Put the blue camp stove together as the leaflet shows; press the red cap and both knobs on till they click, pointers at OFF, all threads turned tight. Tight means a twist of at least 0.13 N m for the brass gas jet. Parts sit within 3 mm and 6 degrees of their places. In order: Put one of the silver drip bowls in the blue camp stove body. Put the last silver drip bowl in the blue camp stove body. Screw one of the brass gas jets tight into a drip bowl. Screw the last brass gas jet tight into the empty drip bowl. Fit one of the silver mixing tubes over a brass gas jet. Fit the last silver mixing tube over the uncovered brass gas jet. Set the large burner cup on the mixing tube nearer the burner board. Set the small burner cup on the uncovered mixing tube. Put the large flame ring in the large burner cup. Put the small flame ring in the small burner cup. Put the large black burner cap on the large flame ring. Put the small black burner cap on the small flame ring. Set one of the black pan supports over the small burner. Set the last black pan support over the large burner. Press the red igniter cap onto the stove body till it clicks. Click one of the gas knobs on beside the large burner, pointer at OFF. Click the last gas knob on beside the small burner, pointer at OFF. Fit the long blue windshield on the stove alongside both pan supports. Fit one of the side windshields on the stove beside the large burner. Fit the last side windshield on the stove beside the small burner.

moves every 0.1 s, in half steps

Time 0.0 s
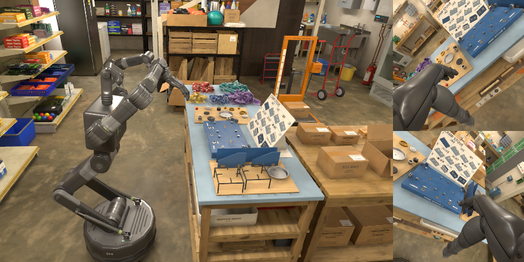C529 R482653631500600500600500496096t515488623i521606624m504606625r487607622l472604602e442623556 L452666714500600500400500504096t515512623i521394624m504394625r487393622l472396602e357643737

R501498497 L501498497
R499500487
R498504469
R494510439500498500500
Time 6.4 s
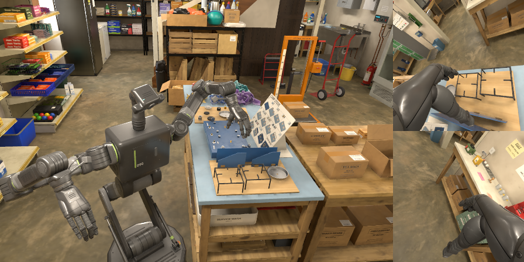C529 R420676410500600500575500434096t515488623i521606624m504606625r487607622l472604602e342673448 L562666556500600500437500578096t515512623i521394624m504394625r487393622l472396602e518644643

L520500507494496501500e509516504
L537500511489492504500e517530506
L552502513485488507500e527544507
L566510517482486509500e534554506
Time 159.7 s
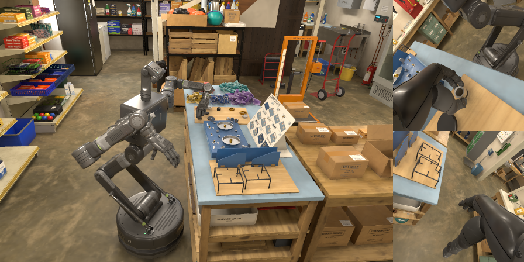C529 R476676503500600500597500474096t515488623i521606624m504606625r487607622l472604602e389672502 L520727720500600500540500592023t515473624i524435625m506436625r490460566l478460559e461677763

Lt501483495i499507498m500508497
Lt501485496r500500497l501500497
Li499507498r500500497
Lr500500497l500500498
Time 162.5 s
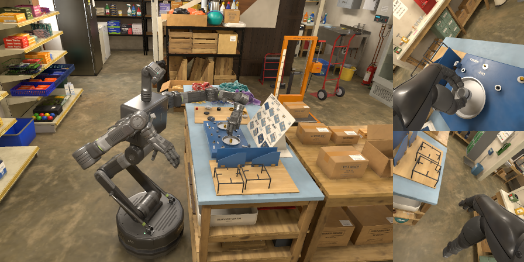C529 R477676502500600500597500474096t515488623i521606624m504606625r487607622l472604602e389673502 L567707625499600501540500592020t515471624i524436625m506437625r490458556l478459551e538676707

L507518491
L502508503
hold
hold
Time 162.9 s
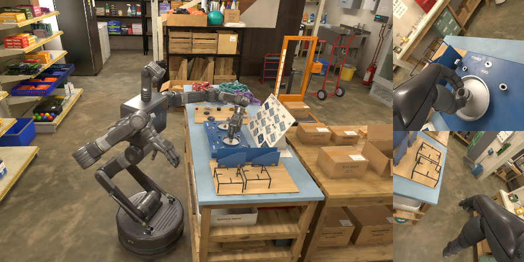C529 R477676502500600500597500474096t515488623i521606624m504606625r487607622l472604602e389673502 L568710624500600500540500592020t515471624i524436625m506437625r490458556l478459551e539677706

hold
hold
hold
L496498505
hold
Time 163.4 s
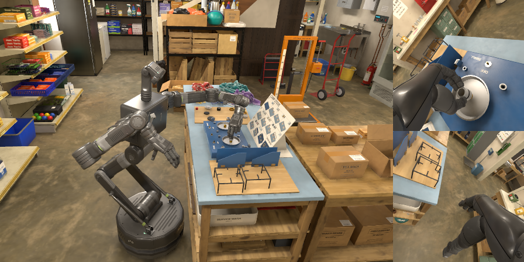C529 R477676502500600500597500474096t515488623i521606624m504606625r487607622l472604602e389673502 L568710624500600500540500592020t515471624i524436625m506437625r490458556l478459551e539677706

L496498505
hold
hold
hold
L500498500
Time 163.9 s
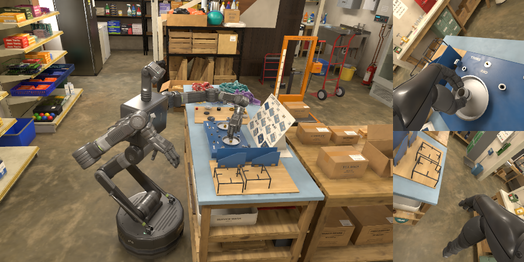C529 R477676502500600500597500474096t515488623i521606624m504606625r487607622l472604602e389673502 L568710624500600500540500592020t515471624i524436625m506437625r490458556l478459551e539677707

L502500496
L503500493
L501500495
L501500497
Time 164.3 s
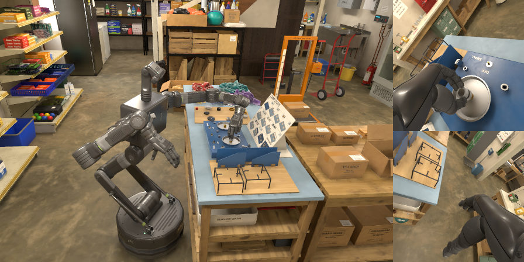C529 R477676502500600500597500474096t515488623i521606624m504606625r487607622l472604602e389673502 L569710623500600500540500592020t515471624i524436625m506437625r490458556l478459551e539677705

L500504500
L499508503
L499510503
L498496501
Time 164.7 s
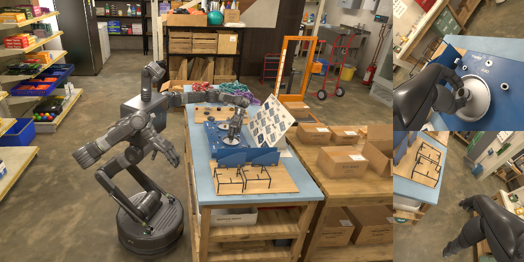C529 R477676502500600500597500474096t515488623i521606624m504606625r487607622l472604602e389673502 L569712623500600500540500592020t515471624i524436625m506437625r490458556l478459551e539678705

hold
hold
hold
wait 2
L498496501
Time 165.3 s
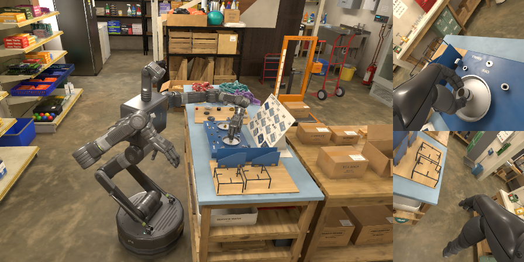C529 R477676502500600500597500474096t515488623i521606624m504606625r487607622l472604602e389673502 L569711623500600500540500592020t515471624i524436625m506437625r490458556l478459551e539678705

L498492501
L498490501
L498490501
L499494503
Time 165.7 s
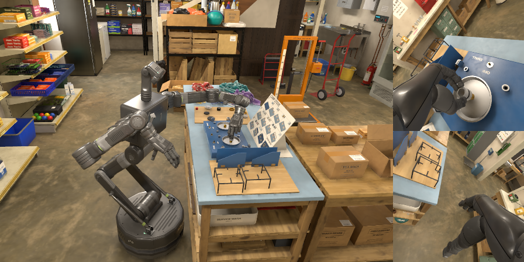C529 R477676502500600500597500474096t515488623i521606624m504606625r487607622l472604602e389673502 L569710622500600500540500592020t515471624i524436625m506437625r490458556l478459551e539677705

hold
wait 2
L499500503
L499504503
L498508501
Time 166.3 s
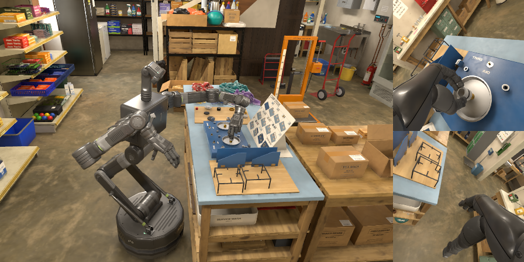C529 R477676502500600500597500474096t515488623i521606624m504606625r487607622l472604602e389673502 L569710622500600500540500592020t515471624i524436625m506437625r490458556l478459551e539677705

L498510501
L498510501
L499498503
hold
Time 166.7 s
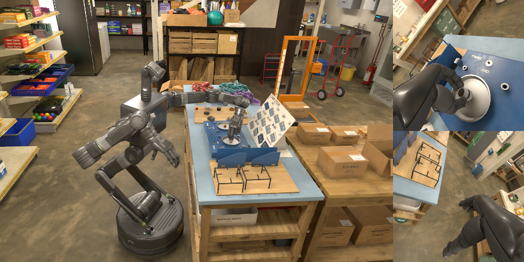C529 R477676502500600500597500474096t515488623i521606624m504606625r487607622l472604602e389673502 L569712623500600501540499592020t515471624i524436625m506437625r490458556l478459551e539678705

hold
hold
hold
hold
L498494501
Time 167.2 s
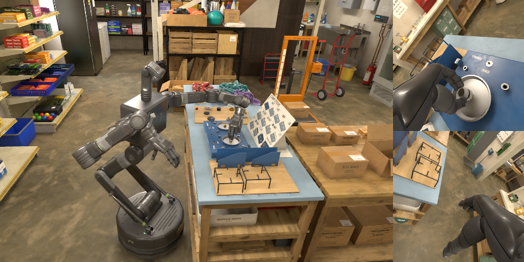C529 R477676502500600500597500474096t515488623i521606624m504606625r487607622l472604602e389673502 L569711623500600500540500592020t515471624i524436625m506437625r490458556l478459551e539678705

L498492501
L498490501
L498492501
L499492503
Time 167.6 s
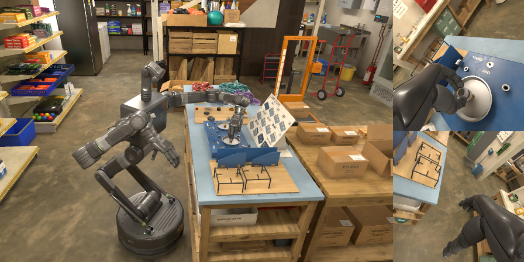C529 R477676502500600500597500474096t515488623i521606624m504606625r487607622l472604602e389673502 L569709622500600500540500592020t515471624i524436625m506437625r490458556l478459551e539677705

hold
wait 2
L498500501
L500504500
L500510500
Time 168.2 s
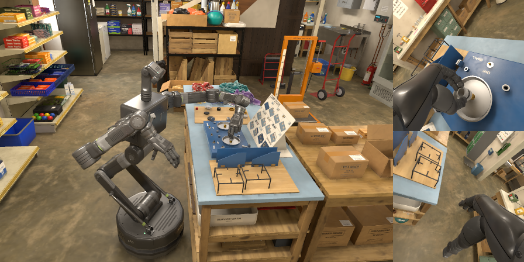C529 R477676502500600500597500474096t515488623i521606624m504606625r487607622l472604602e389673502 L569710622500600500540500592020t515471624i524436625m506437625r490458556l478459551e539677705

L500512500t503486496r500499500
L498510501
L499498503
hold
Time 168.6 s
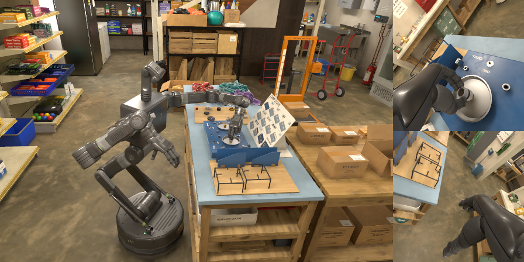C529 R477676502500600500597500474096t515488623i521606624m504606625r487607622l472604602e389673502 L569711622500600500540500592020t516471623i524436625m506437625r490457556l478459551e539678704

hold
hold
L498498501
hold
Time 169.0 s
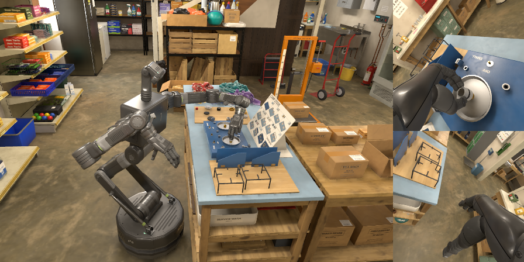C529 R477676502500600500597500474096t515488623i521606624m504606625r487607622l472604602e389673502 L569711622500600500540500592020t516471624i524436625m506437625r490457556l478459551e539678704

hold
L498496501
L498494501
L498492501t500486496
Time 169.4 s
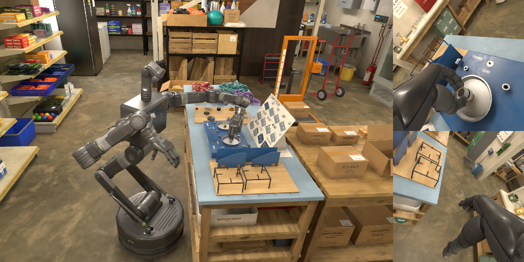C529 R477676502500600500597500474096t515488623i521606624m504606625r487607622l472604602e389673502 L569710622500600500540500592020t516471624i524435625m506437625r490457556l478459551e539678704

L498492501
L498492501
hold
L499496503
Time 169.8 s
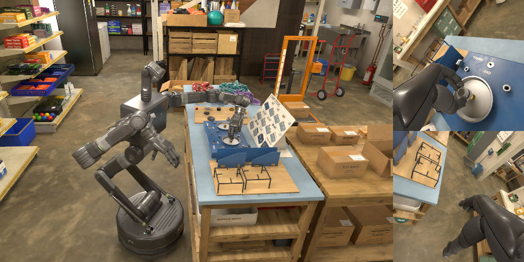C529 R477676502500600500597500474096t515488623i521606624m504606625r487607622l472604602e389673502 L569709622500600500540500592020t516471624i524436625m506437625r490457556l478459551e539678704

hold
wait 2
L498500504
L498504504
L498508504
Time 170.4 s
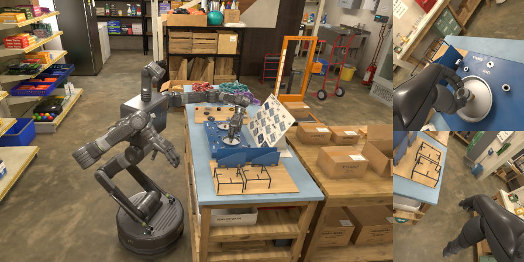C529 R477676502500600500597500474096t515488623i521606624m504606625r487607622l472604602e389673502 L569710622500600500540500592020t516471624i524436625m506437625r490457556l478459551e539678704

L498510504
L499512503
L499498503
hold
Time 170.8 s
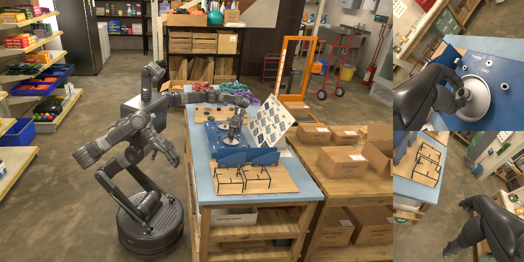C529 R477676502500600500597500474096t515488623i521606624m504606625r487607622l472604602e389673502 L569711623500600500540500592020t515471623i524436625m506437625r490457556l478459551e539679705

hold
hold
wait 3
L498496501
L498492501
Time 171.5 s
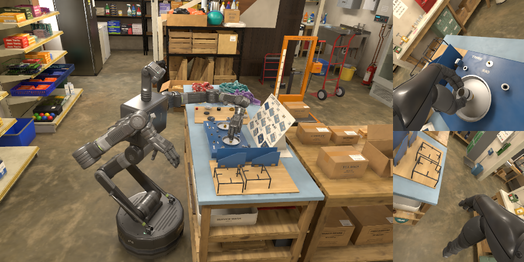C529 R477676502500600500597500474096t515488623i521606624m504606625r487607622l472604602e389673502 L569711622500600500540500592020t515471623i524436625m506437625r490457556l478459551e539678705

L498490501
L498492501
L499494503
L499494503
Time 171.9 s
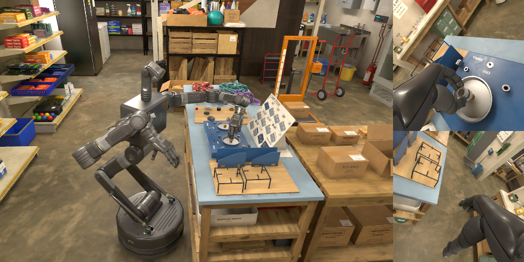C529 R477676502500600500597500474096t515488623i521606624m504606625r487607622l472604602e389673502 L569709622500600500540500592020t515471623i524436625m506437625r490457556l478459551e539678704

hold
hold
hold
L499500503497502499500
L498504504491502501500
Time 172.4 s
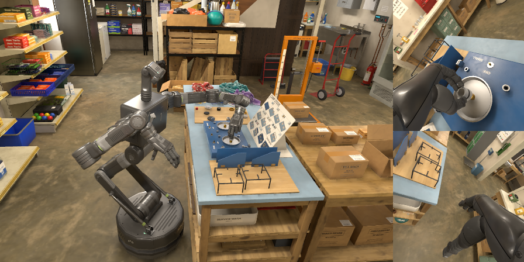C529 R477676502500600500597500474096t515488623i521606624m504606625r487607622l472604602e389673502 L569709622500600500540500591020t515471623i524436625m506437625r490457556l478459551e539678704

L498510504491500501500
L499512503
L498510501497500499500
L498496501500500500500
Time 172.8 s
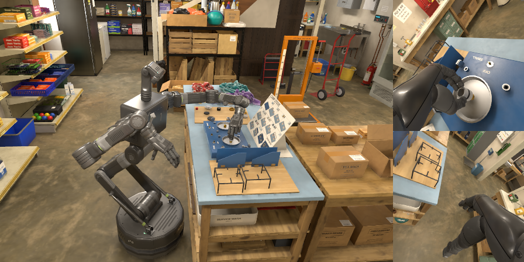C529 R477676502500600500597500474096t515488623i521606624m504606625r487607622l472604602e389673502 L569711622500600496540504591020t515471623i524436625m506437625r490457556l478459551e539680706

L498494501
hold
hold
Lm499508496
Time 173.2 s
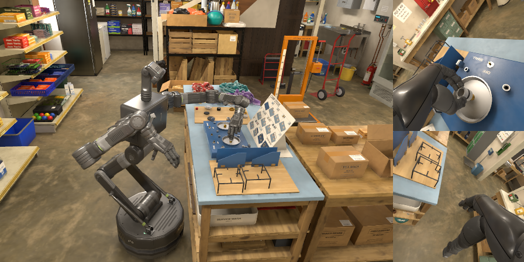C529 R477676502500600500597500474096t515488623i521606624m504606625r487607622l472604602e389673502 L569710622500600496540504591020t515471623i524436625m506437625r490457556l478459551e539680706

hold
L499498503497500499500
L499494505492500498500
L497488511489500497500
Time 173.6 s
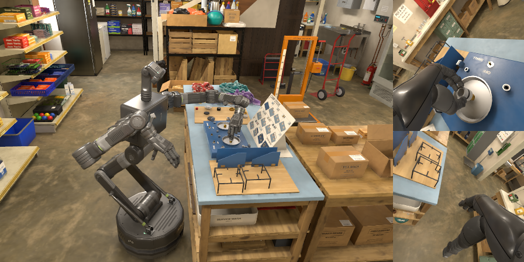C529 R477676502500600500597500474096t515488623i521606624m504606625r487607622l472604602e389673502 L569710622500600494541505591020t515471623i524436625m505437625r490457556l478459551e538680707

L497486514486500497500
L497486511486500497500
L498492508
hold
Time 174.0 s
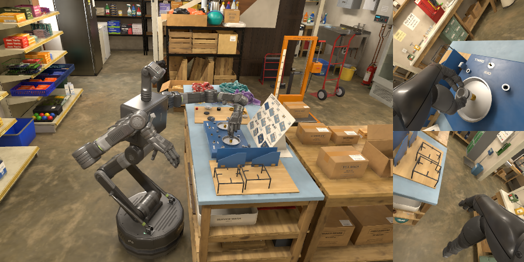C529 R477676502500600500597500474096t515488623i521606624m504606625r487607622l472604602e389673502 L568708624502599486541512591020t515471624i524436625m505437624r490457556l478459551e537681711

L499498503499500498500
hold
hold
L498498501504500502500
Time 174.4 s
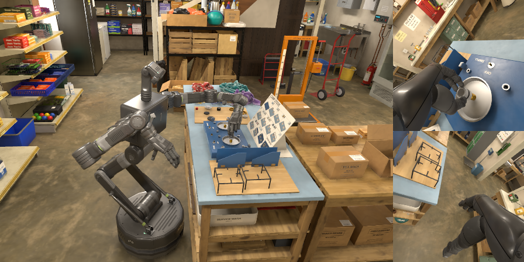C529 R477676502500600500597500474096t515488623i521606624m504606625r487607622l472604602e389673502 L569708624503599486541512591020t515471624i524436625m505437624r490457556l478459551e537681712

L499500498511500507500
L501504497511500507500
L501508497508500505500m501506497
L501510502
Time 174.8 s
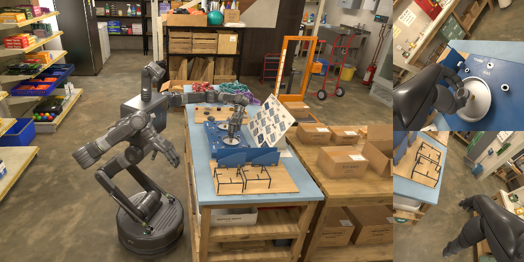C529 R477676502500600500597500474096t515488623i521606624m504606625r487607622l472604602e389673502 L569709623499600492540508591020t515471624i524436625m506437624r490457556l478459551e538681708

L499510503
L498510504
L497510502
L498510501
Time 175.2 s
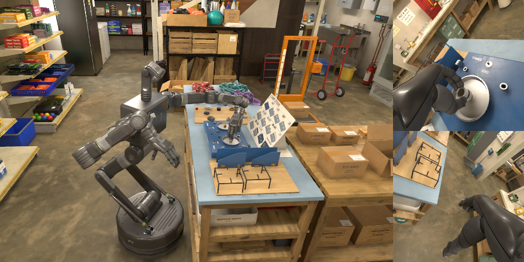C529 R477676502500600500597500474096t515488623i521606624m504606625r487607622l472604602e389673502 L568711624499600492540508591020t515471624i524436625m506437624r490457556l478459551e538682709

L501510502
L499510503
L499510503
L498510501
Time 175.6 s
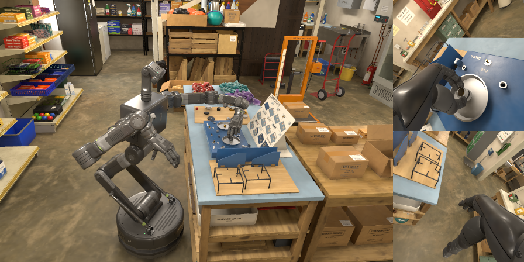C529 R477676502500600500597500474096t515488623i521606624m504606625r487607622l472604602e389673502 L569714624499600492540508591020t515471624i524436625m506437624r490457556l478459551e538683709

L499510503
L499508503
L499498503
hold
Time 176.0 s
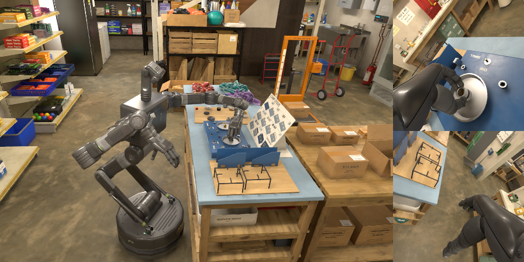C529 R476676502500600500597500474096t515488623i521606624m504606625r487607622l472604602e389673502 L569715624499600492540508591020t515471623i524436625m506437624r490457556l478459551e538683709

hold
hold
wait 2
Lt501490498i499505499m500505499
Lt500497500i500501500m500501500
